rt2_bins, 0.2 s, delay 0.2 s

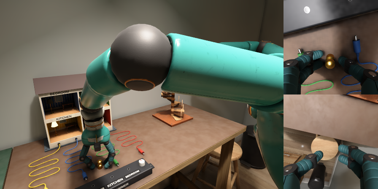R 447 -300 938, 0 0 -100, 100 4 0, 30, tips 0 -24 145, 12 23 146, -12 23 146. L 524 444 797, 0 0 -100, 50 86 0, 30, tips 0 24 145, 12 -23 146, -12 -23 146. Base. Camera 99 666 1183, 66 -69 -29, -73 -69 -2

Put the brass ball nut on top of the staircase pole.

0 128 128 128 128 128 128 194 128 128 128 128 128 128 128 128 128 128 128 128 128 128 128 224 128 125 128 128 131 128 128 130 128 128 128 128
